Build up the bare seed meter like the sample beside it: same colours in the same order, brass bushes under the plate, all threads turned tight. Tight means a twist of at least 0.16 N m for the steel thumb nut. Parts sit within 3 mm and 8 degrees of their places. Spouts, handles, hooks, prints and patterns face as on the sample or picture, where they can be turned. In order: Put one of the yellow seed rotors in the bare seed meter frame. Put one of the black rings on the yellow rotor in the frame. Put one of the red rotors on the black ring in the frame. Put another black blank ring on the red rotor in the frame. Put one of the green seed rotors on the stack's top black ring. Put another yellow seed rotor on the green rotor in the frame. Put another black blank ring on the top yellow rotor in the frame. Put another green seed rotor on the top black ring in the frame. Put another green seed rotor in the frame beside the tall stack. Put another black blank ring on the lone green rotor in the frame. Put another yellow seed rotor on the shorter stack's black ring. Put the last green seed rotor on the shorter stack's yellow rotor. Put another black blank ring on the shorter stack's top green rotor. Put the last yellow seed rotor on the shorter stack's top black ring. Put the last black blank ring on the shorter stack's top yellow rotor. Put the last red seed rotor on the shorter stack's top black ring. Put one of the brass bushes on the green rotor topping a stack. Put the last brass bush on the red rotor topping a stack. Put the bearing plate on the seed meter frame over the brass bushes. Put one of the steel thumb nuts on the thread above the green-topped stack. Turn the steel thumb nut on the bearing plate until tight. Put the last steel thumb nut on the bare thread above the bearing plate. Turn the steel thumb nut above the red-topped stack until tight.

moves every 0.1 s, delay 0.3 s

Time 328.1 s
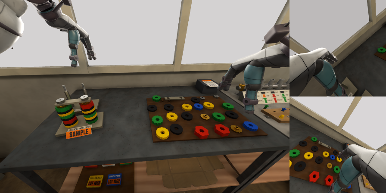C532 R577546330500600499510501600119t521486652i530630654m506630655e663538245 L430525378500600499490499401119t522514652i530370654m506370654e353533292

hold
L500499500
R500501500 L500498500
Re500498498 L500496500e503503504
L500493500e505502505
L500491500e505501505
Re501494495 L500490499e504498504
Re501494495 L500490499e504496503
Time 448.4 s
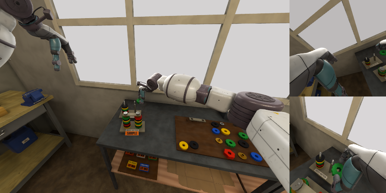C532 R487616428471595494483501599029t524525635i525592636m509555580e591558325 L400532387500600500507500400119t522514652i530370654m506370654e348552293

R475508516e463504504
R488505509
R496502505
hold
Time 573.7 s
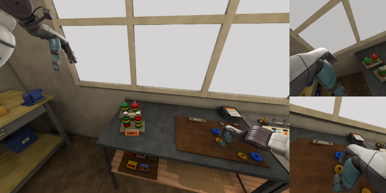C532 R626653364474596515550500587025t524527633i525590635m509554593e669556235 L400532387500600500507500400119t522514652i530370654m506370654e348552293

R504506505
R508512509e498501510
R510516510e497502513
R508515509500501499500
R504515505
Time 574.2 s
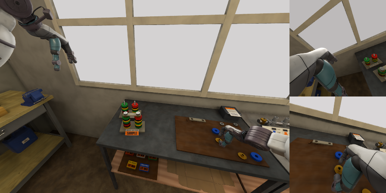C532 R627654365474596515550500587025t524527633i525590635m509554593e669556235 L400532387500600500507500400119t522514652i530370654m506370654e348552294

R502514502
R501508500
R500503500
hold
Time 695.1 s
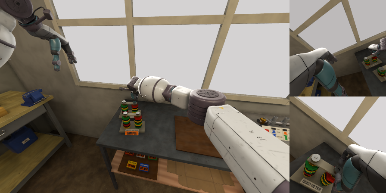C532 R477629442499600500504500600020t522529634i525585635m509554592e557559332 L400532387500600500507500400119t522514652i530370654m506370654e348552294

R508500480t500501500
R514498495t498499500
R515498503e508496499
R516499502e513495499
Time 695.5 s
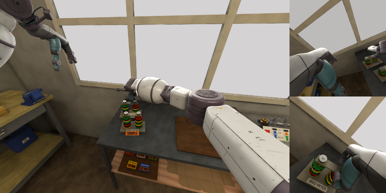C532 R475629437500600500505500600017t526532633i525585635m509554592e557559331 L400533387500600500507499400119t522514652i530370654m506370654e349552293

R516499496
R515502491i500497498
R510500492
hold
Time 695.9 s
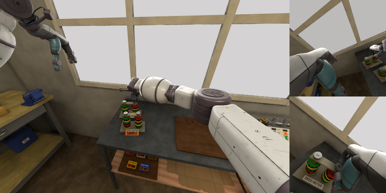C532 R480629439500600500505500600019t524531633i525587636m509554592e562558331 L400533388500600500507500400119t522514652i530370654m506370654e349552293

R499500498
Ri500498500
hold
R499500509
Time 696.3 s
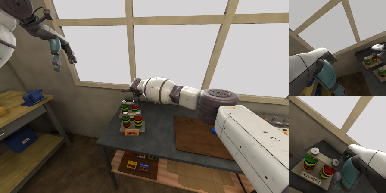C532 R483629436499600500505500600019t524531633i525586635m509554592e567558331 L400532387500600500507500400119t522514652i530370654m506370654e348552293

R500500524
R497500526
R491500512i500501500
R485500498
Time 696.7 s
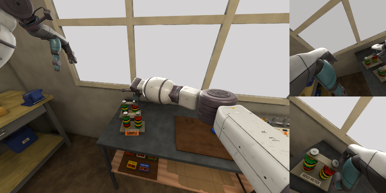C532 R483629439499600500505500600018t524531633i525584635m509554592e566558331 L400532388500600500507500400119t522514652i530370654m506370654e348552294

R482500497e487497501
R480500502t505502500
R481500509t505502499
R486501503
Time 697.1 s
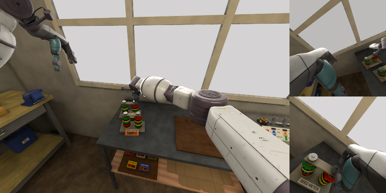C532 R481629443500600500504500600019t520530634i525585635m509554592e559559332 L400532387500600500507500400119t522514652i530370654m506370654e348552293

R494502484t502504498
R504501476t500502499
R512499488t499500500
R515497501t498499501
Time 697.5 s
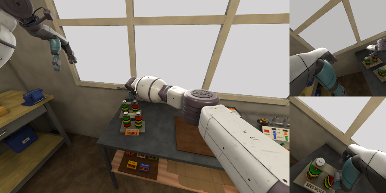C532 R474629443500600500505500600018t526531633i525585635m509554592e553559332 L400533387500600500507500400119t522514652i530370654m506370654e349552293

R516499503e511496500
R516501498
R516501493
R513500500
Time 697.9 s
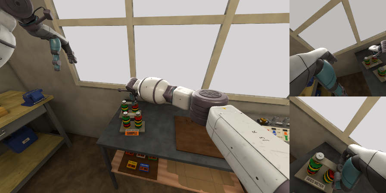C532 R478629439500600501504500600018t525531633i526587635m509554592e559559332 L400532388500600500507500400119t522514652i530370654m506370654e348552294

R508499518i500497500
R499500524
R490501511i500500501
R484502498i500501500
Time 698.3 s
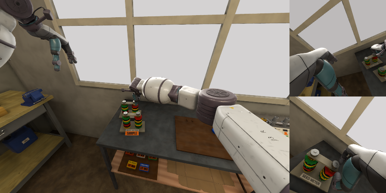C532 R483629439500600500505500600018t524531634i525586635m509554592e565558331 L400532387500600500507500400119t522514652i530370654m506370654e348552293

R482501497
R480501502t505501499e479498501
R481501509t506502499
R486501503t505503498
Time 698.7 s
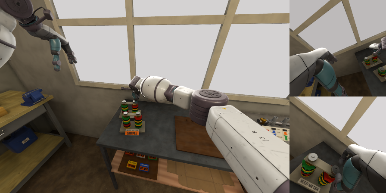C532 R481629443499600500504500600019t520530634i525585635m509554592e559559332 L400532387500600500507500400119t522514652i530370654m506370654e348552294

R493502484
R503501476t500502499
R511498488t499500500
R516497501t498499501
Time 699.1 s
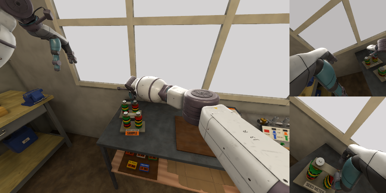C532 R475629443500600500505500600018t526531633i525586635m509554592e553559332 L400533387500600500507500400119t522514652i530370654m506370654e349552293

R516500503
R516501498t499499500i500498499e517496499
R515501493i500497499
R513500500
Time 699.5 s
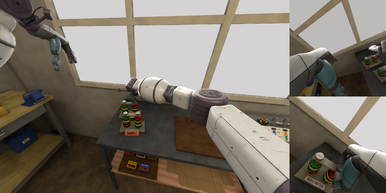C532 R478629439500600501505499600019t525531633i525587636m509554592e559559332 L400532387500600500507500400119t522514652i530370654m506370654e348552294

R508500518
R499500524
R490500512i500501500
R484502498
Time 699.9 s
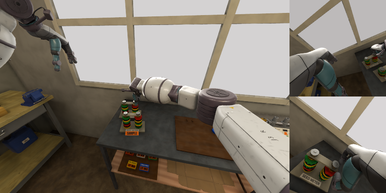C532 R483629439500600500505500600018t524531633i525585635m509554592e565558331 L400533388500600500507500400119t522514652i530370654m506370654e348552293

R481501497
R479501502t505501500
R480501509t505502500
R485502503t505503499e486497501
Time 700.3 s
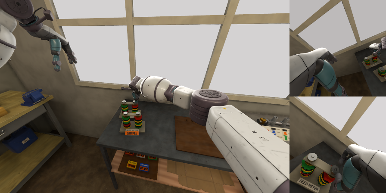C532 R481629443499600500504500600019t520530633i525586635m509554592e559559332 L400533388500600500507500400119t522514652i530370654m506370654e348552294

R493503484e512494501
R503501477t500502499
R511498488t499500500
R515497500t498500500
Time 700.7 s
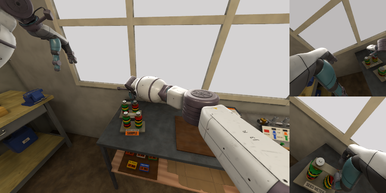C532 R475629443500600500505500600019t526531634i525586635m509554592e552559332 L400533387500600500507500400119t522514652i530370654m506370654e349552293

R516500502
R516501499i500497500
R516501493i500497500
R512501491i500497500
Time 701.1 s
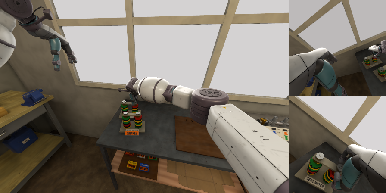C532 R478629439500600501505500600019t525531633i525588635m509554592e559558332 L400532387500600500507500400119t522514652i530370654m506370654e348552294

Ri500496499
R501500497
hold
hold
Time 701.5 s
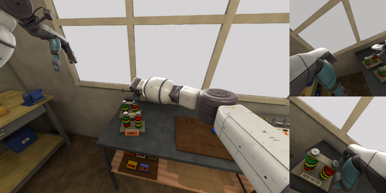C532 R483629437500600500505500600019t524531633i525587636m509554592e567558331 L400533387500600500507500400119t522514652i530370654m506370654e348552293

R499500516
R499500529
R494500522i500501500e474499502
R488500504
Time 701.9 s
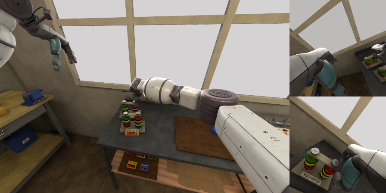C532 R484629436500600500505500600017t524531633i525584635m509554592e567558331 L400532387500600500507500400119t522514652i530370654m506370654e348552293

R483499497
R480500499t505501499i500501500
R480500506
R483501509t505502498
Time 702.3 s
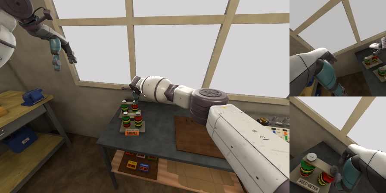C532 R481629443500600500505500600019t520530634i525585635m509554592e559558332 L400532387500600500507500400119t522514652i530370654m506370654e348552293

R490502494t503503498
R498502477
R508499480t499500500e525495500
R514497495
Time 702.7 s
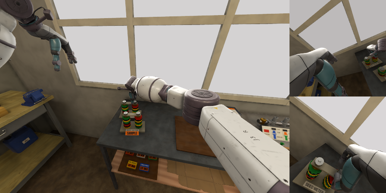C532 R475629444499600500504500600019t526531633i525586635m509554592e552559332 L400532387500600500507500400119t522514652i530370654m506370654e348552294

R516498504t498499501
R516501501
R515501496i500497499
R515501494
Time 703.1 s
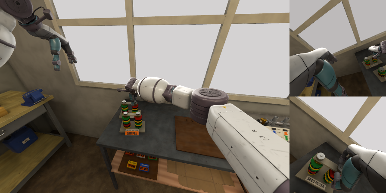C532 R477629439500600501505499600019t525531633i525588636m509554592e559558332 L400532387500600500507500400119t522514652i530370654m506370654e348552294

R511500508
R505500524i500497500
R494499520i500499500e476499502
R487501504i500501501
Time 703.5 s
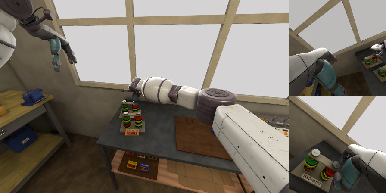C532 R483629437500600500505500600019t524530634i525586635m509554592e565558331 L400533387500600500507500400119t522514652i530370654m506370654e348552293

R482500496i500501500
R479501498
R480501505t506501499
R483501508t505502499
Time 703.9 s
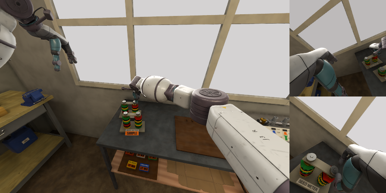C532 R482629443500600500505500600019t520530634i525585635m509554592e559558332 L400533388500600500507500400119t522514652i530370654m506370654e348552293

R489502495t504503498
R497502478t502503498e521495500
R508500480t499501499
R514497495t498500500
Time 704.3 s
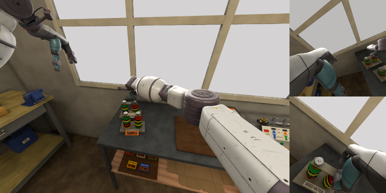C532 R475629444499600500504500600019t526530634i525585635m509554592e553559332 L400532388500600500507500400119t522514652i530370654m506370654e348552294

R516499503
R516502501
R515502496
R514501492500499500500i500498500
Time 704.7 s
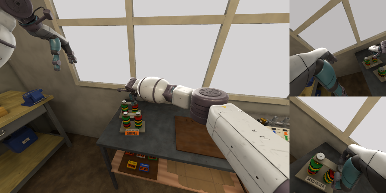C532 R477629439500600501505499600019t525532633i525587636m509554592e559558332 L400532388500600500507500400119t522514652i530370654m506370654e348552294

R510500496500493500500
R505500504500486500500i500497500
R499500509500482500500
R497500510500481500500e500501500
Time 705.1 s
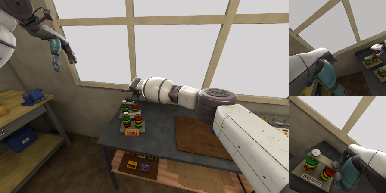C532 R483629437500600501503499600019t525531633i525587635m509554592e566558331 L400533387500600500507500400119t522514652i530370654m506370654e348552293

R494500508500481500500i500501500e498501501
R492498506500481500500
R490498503500481500500
R491497502500483501500
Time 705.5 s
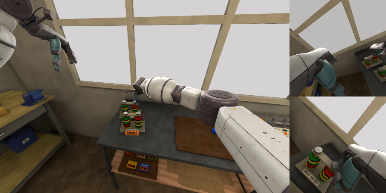C532 R483629440500600500479500598018t524531633i525584635m509554592e568559331 L400533388500600500507500400119t522514652i530370654m506370654e348552293

R493498501500489501500
hold
hold
hold
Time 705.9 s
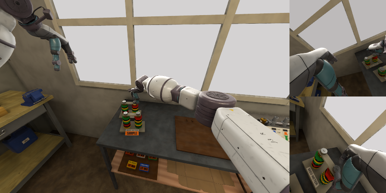C532 R479628441500600500455499589018t524531633i525586635m509554592e565560331 L400532387500600500507500400119t522514652i530370654m506370654e348552293

hold
Rt500503500i501496500
Rt500505500i501495500
hold
Rt500499500i500495500
Ri500495500
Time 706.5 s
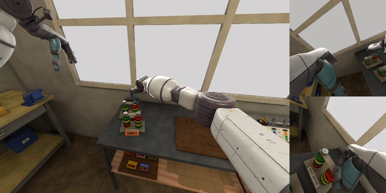C532 R479628442499600500454499589017t524532633i526585635m509554592e565561331 L400532387500600500507500400119t522514652i530370654m506370654e348552293

Ri500495500
Ri501495500
Rt500501500i500499500
Rt500504499i500498499m500500498
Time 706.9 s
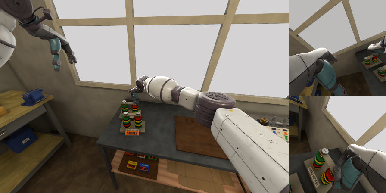C532 R479628442499600501454499589013t524533633i526578635m509554592e565561331 L400532387500600500507500400119t522514652i530370654m506370654e348552293

Ri500498498m500499496
R500501500t500504499i501496498
Rm500500496
Ri501495498m500500496
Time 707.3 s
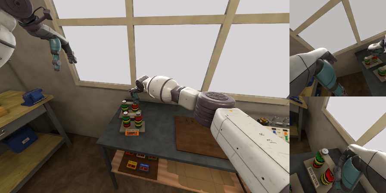C532 R479628442499600500454499589012t524533633i526577636m509554591e565561331 L400532387500600500507500400119t522514652i530370654m506370654e348552293

Rt500503498m500500496
Rm500500496
hold
Rm500500496
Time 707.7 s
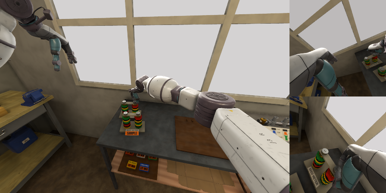C532 R479628442499600500454499589011t524534634i526577636m509554586e565561331 L400532387500600500507500400119t522514652i530370654m506370654e348552294

hold
hold
Rm500501498
hold
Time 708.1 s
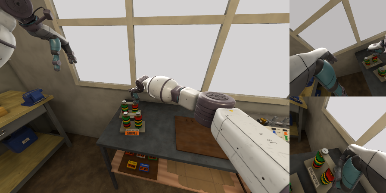C532 R479628442499600500454499589011t524534634i526577636m509554582e565561331 L400532387500600500507500400119t522514652i530370654m506370654e348552294

hold
Rm500502499
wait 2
Rt500502499i500499499m500499502
Rt500498500i500504500m500499503
Rt499497500i502505500m500499504
Rt494498500i506503500m500499504
Rt489500500i511499500
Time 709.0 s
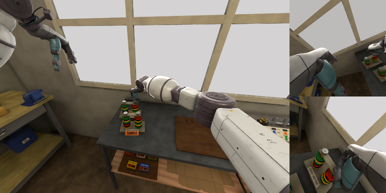C532 R479628442499600500454499589012t524534634i526577636m509556579e565561331 L400532387500600500507500400119t522514652i530370654m506370654e348552294

Rt486503500i512496500m500500502
Rt490504500i509495500m500500502
Rt496506500i503494500
Rt502508499i498493499m500500502
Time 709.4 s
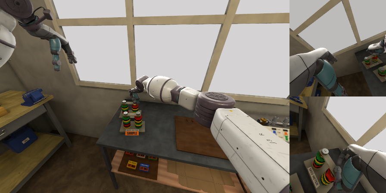C532 R479628441500600500454499589015t519532634i532581636m509554584e565561331 L400532387500600500507500400119t522514652i530370654m506370654e348552293

Rt505508499i496492498
Rt505505499i496495498
Rt505504499
Rt506503499i495497498m500500501
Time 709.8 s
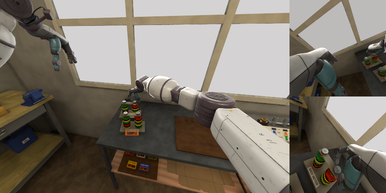C532 R479628442499600500454499589006t510538634i540574635m509554586e565561331 L400532387500600500507500400119t522514652i530370654m506370654e348552293

Rt507503498i495497498
Rt508502498i494497498
Rt509503498i494497498
Rt509503498i494497498
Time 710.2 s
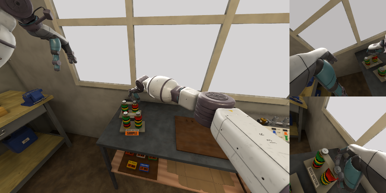C532 R479628442500600500454499589005t512538634i537573636m509554587e565561331 L400532387500600500507500400119t522514652i530370654m506370654e348552293

Rt509504498i495496497
Rt507504498
Rt504498499i498501499
Rt503497499i500504500
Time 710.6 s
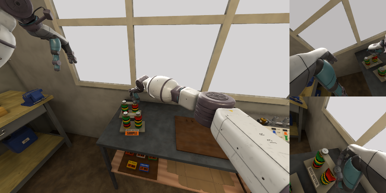C532 R479628442499600500454499589009t519536634i530577636m509554587e565561331 L400532387500600500507500400119t522514652i530370654m506370654e348552294

Rt501497499i500505500
Rt497498500i504504500
Rt491500500i509500500
Rt487502501i513496500
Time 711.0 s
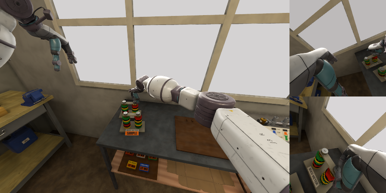C532 R479628442499600500454499589012t524534634i526578635m509554587e565561331 L400532387500600500507500400119t522514652i530370654m506370654e348552293

Rt487504500i511495500
Rt493505500i505494500
Rt500507499i499493499
Rt505508499i496492498
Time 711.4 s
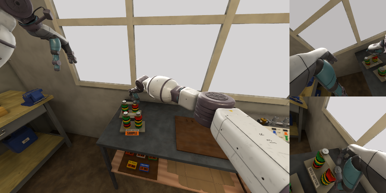C532 R479628442500600500454499589014t516532634i535580636m509554587e565561331 L400532387500600500507500400119t522514652i530370654m506370654e348552293

Rt506506499i496494498
Ri497496499
Rt506503499i496497498
Rt507503499i495497498
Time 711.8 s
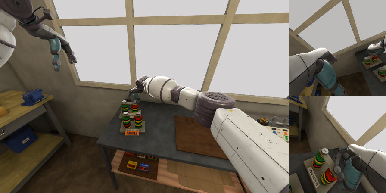C532 R479628442500600500454499589004t511539633i539572635m509554587e565561331 L400532387500600500507500400119t522514652i530370654m506370654e348552293

Rt508502499i494497498
Rt509503498i494497497
Rt509503498i494497498
Rt509504498i495496498
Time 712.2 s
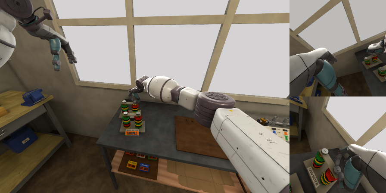C532 R479628442499600500454499589006t513538634i537574636m509554587e565561331 L400532387500600500507500400119t522514652i530370654m506370654e348552293

Rt508504498i496495497
Rt504498499i497500499
Rt503498499i499503499
Rt501497499i500505499
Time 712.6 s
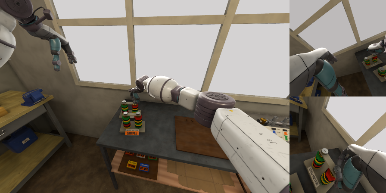C532 R479628442499600500454499589009t520536634i529577637m509554587e565561331 L400532387500600500507500400119t522514652i530370654m506370654e348552294

Rt499498500i502505500
R499501500t494499500i507502500
Rt488501500i511498500
Rt486503500i512495500
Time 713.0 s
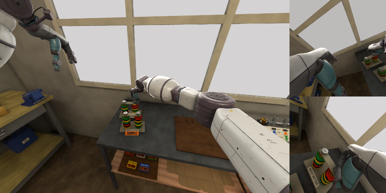C532 R479628442499600500454499589013t524533633i526579635m509554587e565561331 L400532387500600500507500400119t522514652i530370654m506370654e348552293

Rt491504500i508494500
Rt498506500i502493500
Rt503508500i497492499
Rt505508499i496493498
